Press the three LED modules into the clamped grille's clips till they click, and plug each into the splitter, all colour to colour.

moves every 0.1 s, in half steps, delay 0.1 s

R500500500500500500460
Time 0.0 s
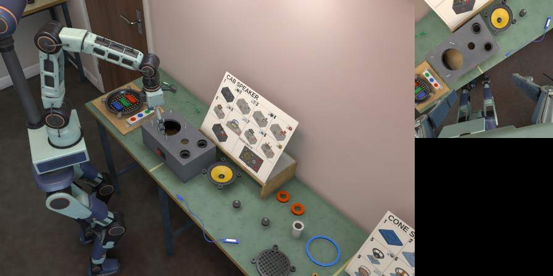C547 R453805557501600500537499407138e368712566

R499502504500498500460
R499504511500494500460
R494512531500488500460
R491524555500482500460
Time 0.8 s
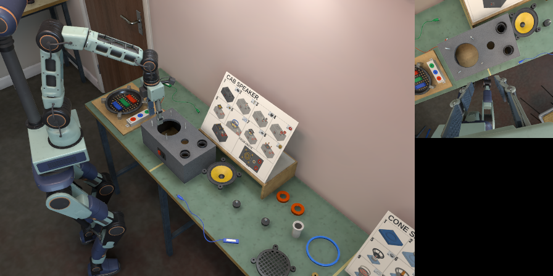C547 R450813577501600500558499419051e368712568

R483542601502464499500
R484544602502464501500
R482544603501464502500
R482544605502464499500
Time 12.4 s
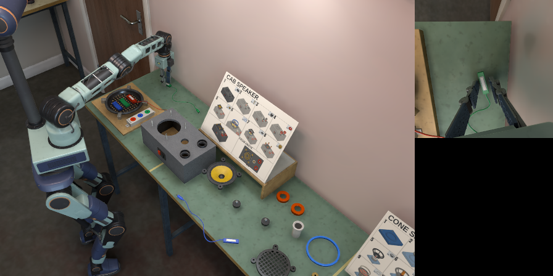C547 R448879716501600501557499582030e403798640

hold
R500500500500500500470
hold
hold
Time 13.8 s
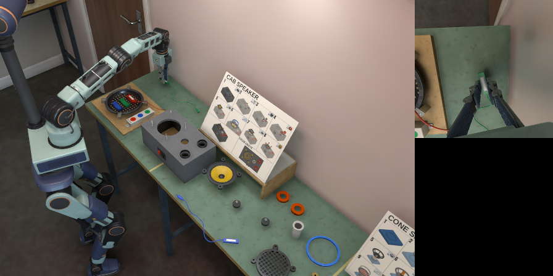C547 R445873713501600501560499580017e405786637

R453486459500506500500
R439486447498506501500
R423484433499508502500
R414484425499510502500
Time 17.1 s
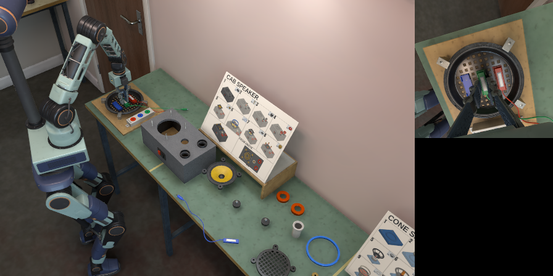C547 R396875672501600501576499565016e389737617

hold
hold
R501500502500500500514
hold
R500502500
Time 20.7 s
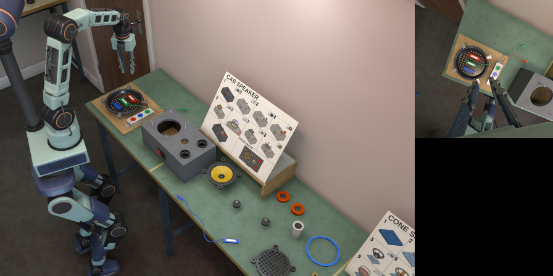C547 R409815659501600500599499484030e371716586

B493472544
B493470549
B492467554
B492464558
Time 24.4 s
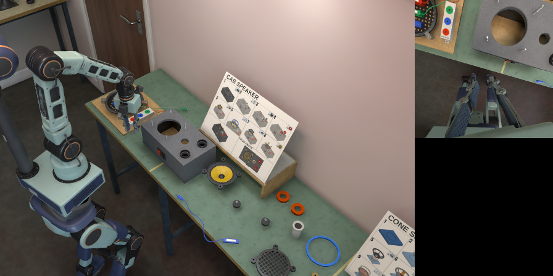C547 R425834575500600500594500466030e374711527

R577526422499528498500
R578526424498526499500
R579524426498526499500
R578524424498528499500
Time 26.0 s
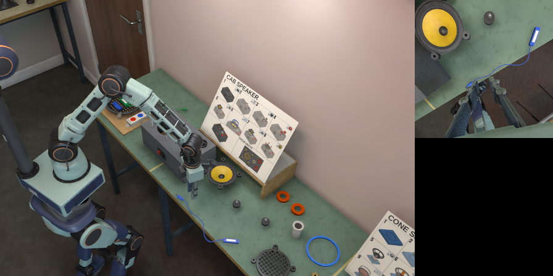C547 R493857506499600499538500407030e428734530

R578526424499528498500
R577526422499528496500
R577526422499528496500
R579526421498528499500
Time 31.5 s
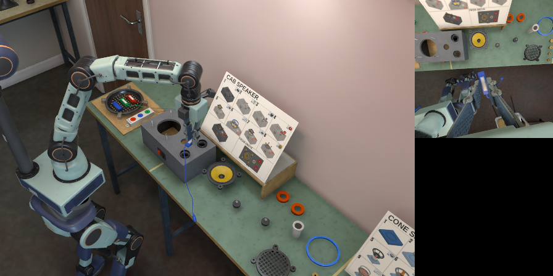C547 R490775510501600500581499441016e406719524

R435472587500476500500
R435478587501478502500
R436480589501476502500
R435482591501474502500
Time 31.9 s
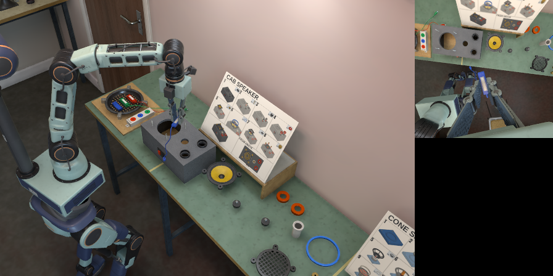C547 R476769529501600500590499457016e391714526

R432480590502474501500
R432480590502474501500
R434482590501474502500
R434482590501474502500
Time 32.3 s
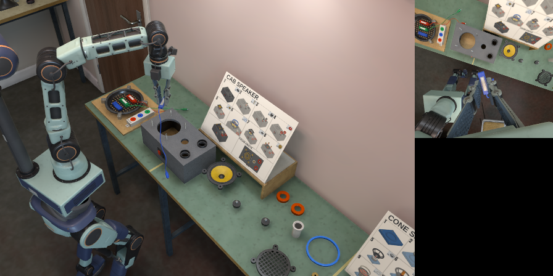C547 R461765549501600500597499475016e379711525

R434482590502474501500
R433482592502474501500
R434482590501474502500
R436482589501474502500
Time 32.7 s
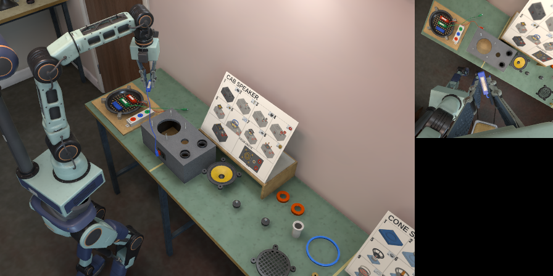C547 R447761569501600501600499495016e374711524

R436482589501474502500
R434482590501474502500
R436482589502474501500
R439482584502476501500
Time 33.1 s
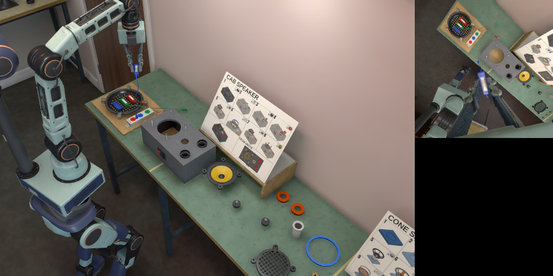C547 R433756589500600500599500515016e375711527

R443484577502478501500
R451488568502482499500
R462492550500486500500
R476494534501490502500
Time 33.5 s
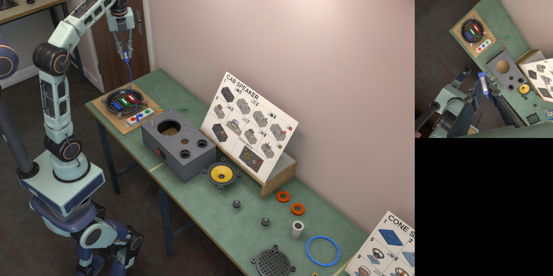C547 R421753605500600501595499530016e377712533

R487496520501494502500
R494498508
hold
hold
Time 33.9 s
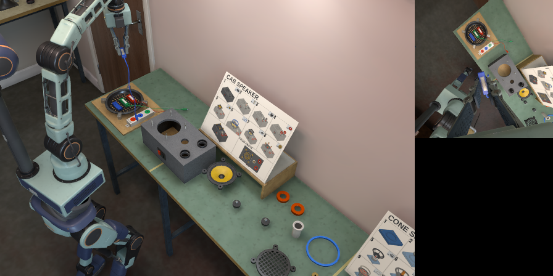C547 R418753609499600501594500533016e379713536

hold
hold
hold
hold
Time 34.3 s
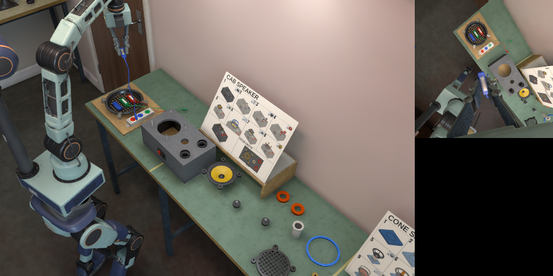C547 R418753609499600501594500533016e379713536

B502502500
B510506500
B521512500
B533519500
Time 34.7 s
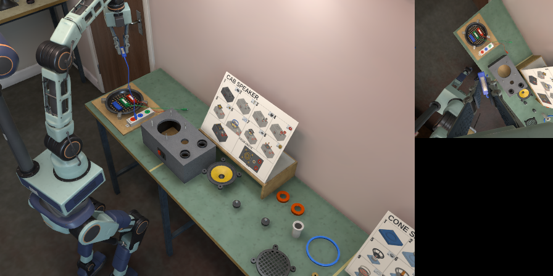C547 R418752611500600501594500533016e379713538

B543525500
B549529500
B552531500
B552531500
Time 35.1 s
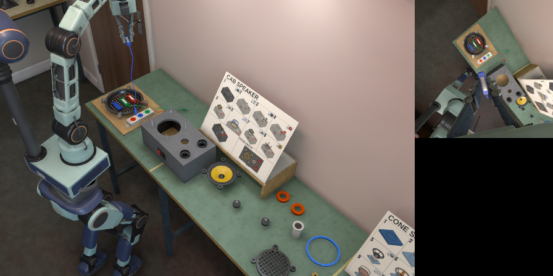C547 R421753634499600501594500533016e380713558

B550530500
B546527500
B537522500
B527516500
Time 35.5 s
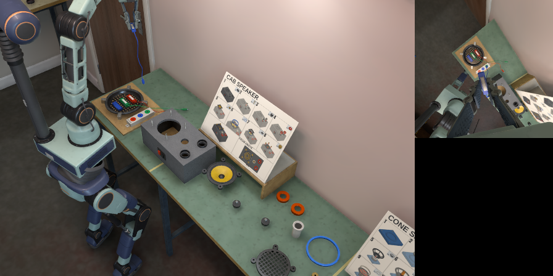C547 R422753659499600500594500533016e383713584

B517510500
R499498498
R501498496502498499500
hold
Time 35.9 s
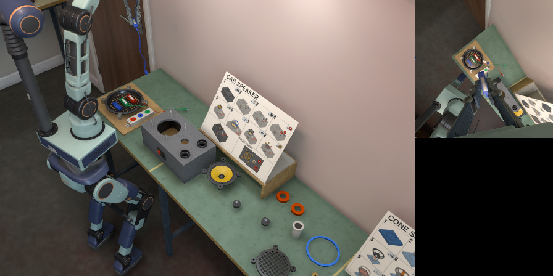C547 R423753666499600500594500534016e383713594

hold
hold
hold
hold
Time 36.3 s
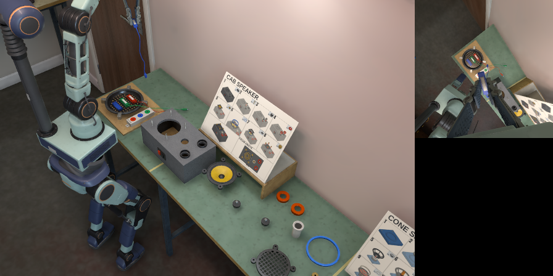C547 R423753665500600501594500534016e383713593

hold
hold
hold
R511524516500494500500
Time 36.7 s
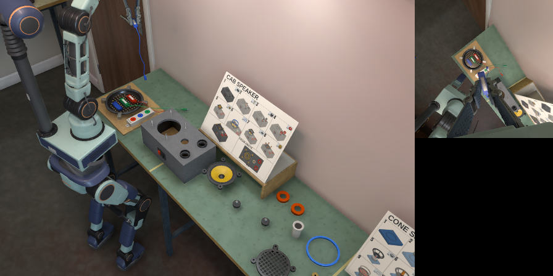C547 R423753665500600501594500534016e383713593

R523550531500488500500
R534574545500484500500
R538586552499480498500
R539592555499478498500
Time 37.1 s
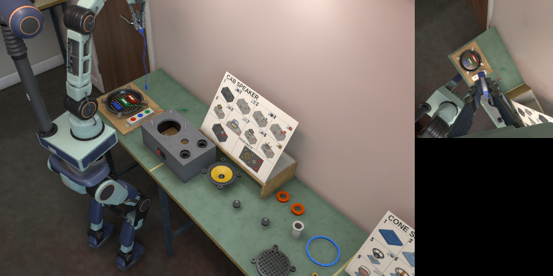C547 R430767674500600500589500545016e388715599

R539590555502480499500
R533594549502478499500
R522598541501478498500
R507602531501480498500
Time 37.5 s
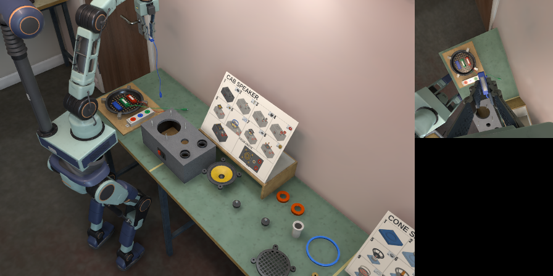C547 R436786684500600500582500558016e394718606

R490606517501484498500
R471602502502492499500
R455598488
R443592475
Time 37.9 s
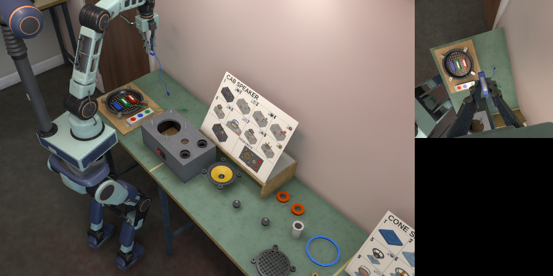C547 R433808687500600500576500565016e396720610

R437586468
R432582465
R429582464
R431578463
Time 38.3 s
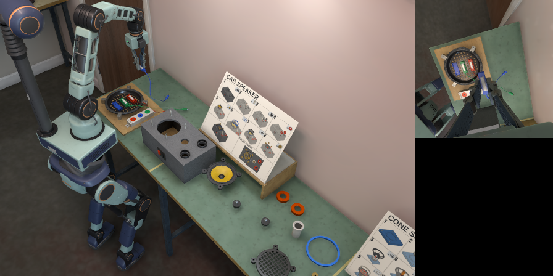C547 R419828680501600501576499565016e392718607

R427578463
R427574463
R424574461
R424572459
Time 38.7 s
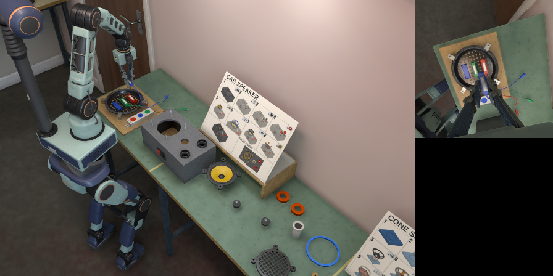C547 R403845673501600501576499565016e389717608

R429572462
R442576471
R457576479
R476564488
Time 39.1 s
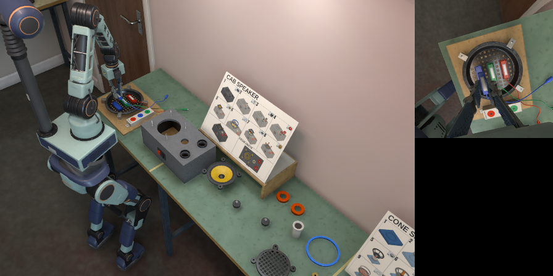C547 R388864665500600500576499565016e386721617

R493546498500500500500
R500528500
R502516501
R502506499
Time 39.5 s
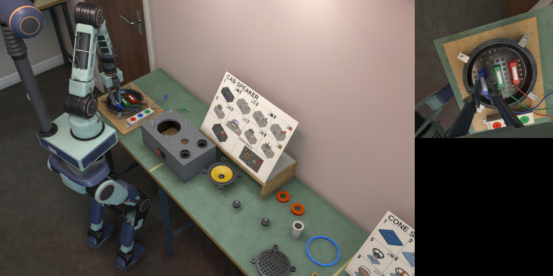C547 R387871665500600500576500565016e387724623

hold
hold
hold
hold
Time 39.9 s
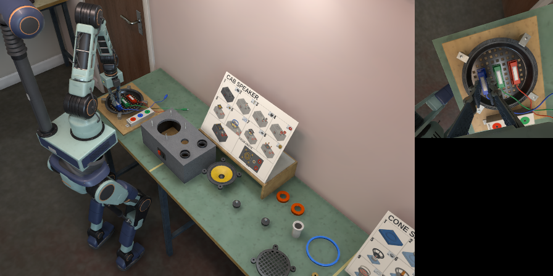C547 R387872665500600500576499565016e387724623

R499504502
R499508502499500498500
R501512502
R500514500
R500516500
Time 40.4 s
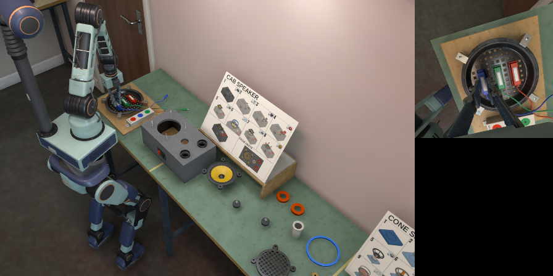C547 R387873665501600500576499565016e387725625

R500516500
R500514500
R500518500
R500520500
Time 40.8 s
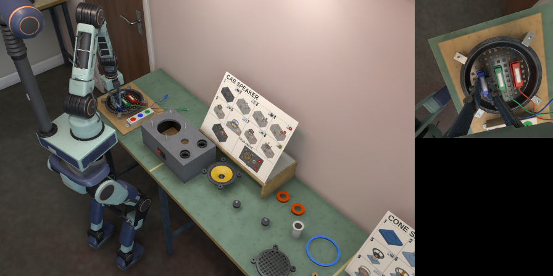C547 R387875665501600500576499565016e387727627

hold
hold
hold
hold
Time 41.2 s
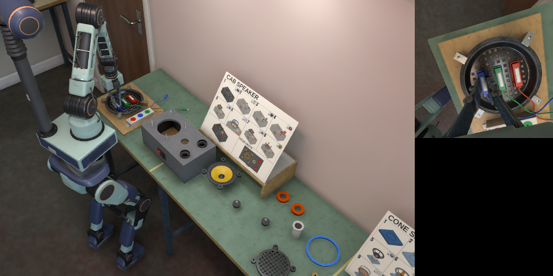C547 R387875665501600500576499565016e387727627

R500514500
R500508500
R500502500
R500498500
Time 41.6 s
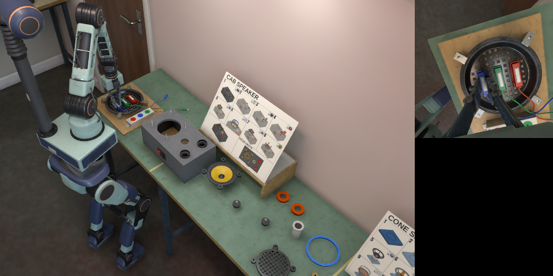C547 R387875665501600500576499565016e387727627

R500496500
hold
hold
R500498500500498500514
hold
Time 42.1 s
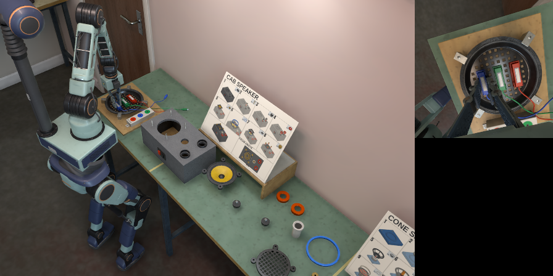C547 R387875665501600500576499565016e387726627

R500500500
hold
hold
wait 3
R500486500500504500500
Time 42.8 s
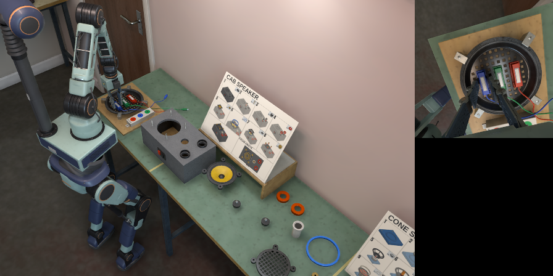C547 R387875665501600500576499565030e387726627

R500472500501508498500
R502470499505516495500
R502474501507526494500
R506480500508534491500
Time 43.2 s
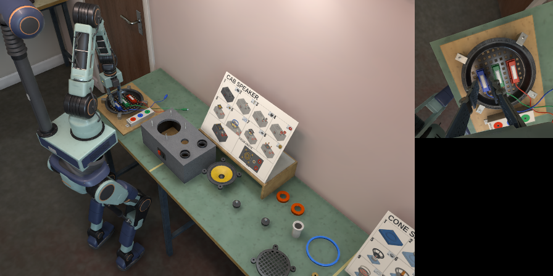C547 R387870665503600502580496560030e384723622

R514486498507536490491
R521490500509536489500
R529490500510538491500
R537490498510536491500
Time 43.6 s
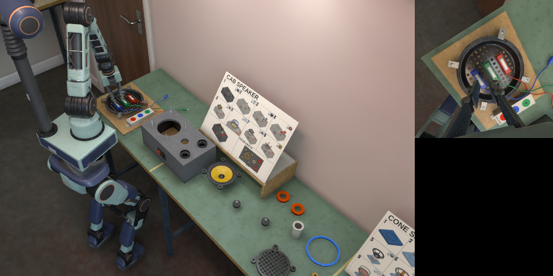C547 R390867665511599507592487537021e377721619

R546492499509536489500
R552492500509536489500
R556494499509536489500
R556494499509536489500
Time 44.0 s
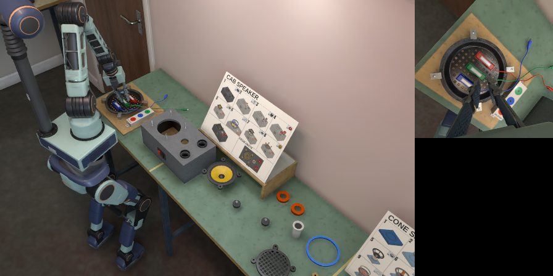C547 R399865665520598510597479509021e372720618

R549496498509536489500
R546496499509536489500
R543496498509536489500
R543496498509536489500
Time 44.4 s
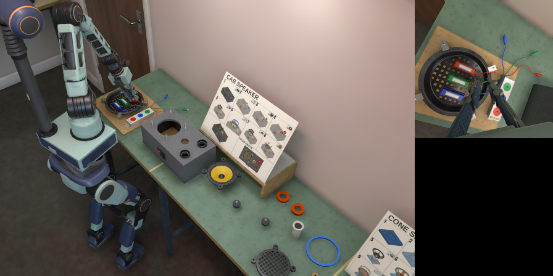C547 R410864664529595510594473481021e367721620

R543496498509536489500
R549496498509536489500
R553496497509536489500
R553496497510536491500
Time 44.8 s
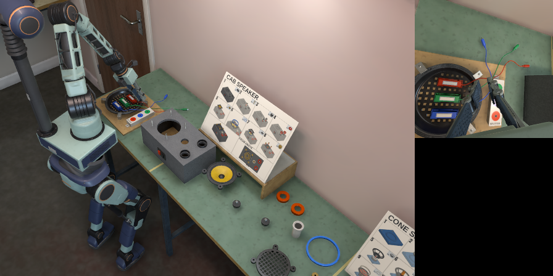C547 R420863664539592507583469453021e361725624

R553498495509536489500
R550498494509536489500
R548498495509536489500
R546500493509536489500
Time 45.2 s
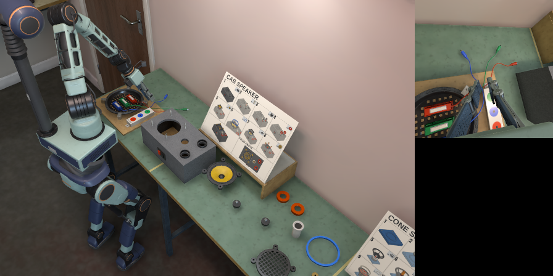C547 R432862663546589502564468430021e358729631

R543502492509536489500
R541500492510536491500
R538500489510536491500
R537504490509536489500
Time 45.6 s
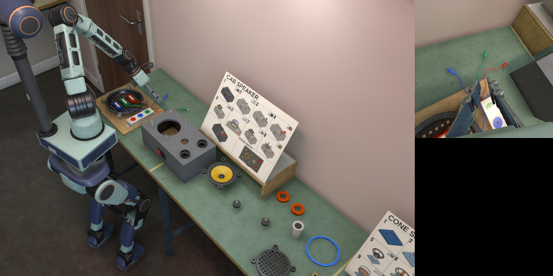C547 R441862661552585494540470414021e356735637

R535504490509536489500
R532504489509538489500
R530504487509536489500
R527506486509536489500
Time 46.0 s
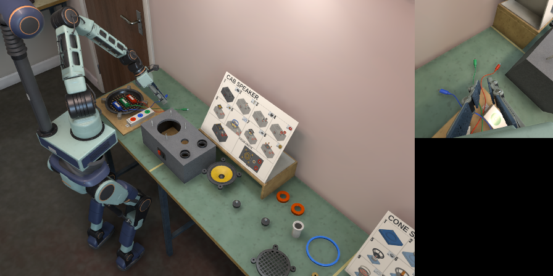C547 R449863659555582485512474404021e355742644

R525506485510536491500
R523508485510536491500
R520508484510536491500
R520510482509536489500
